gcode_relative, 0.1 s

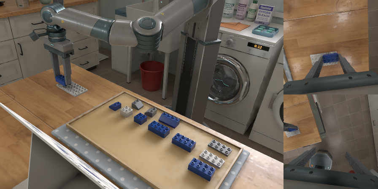R 655 -151 1114, 0 0 -100, 0 -100 0, 128. L 727 177 902, 1 0 -100, 42 -91 1, 63. Base. Camera 848 1099 1390, -40 -75 -53, -89 45 4

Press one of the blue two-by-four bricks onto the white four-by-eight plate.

T2 G91 G1 X0.0 Y0.0 Z0.0 A0.0 B0.0 C0.0 S50.1
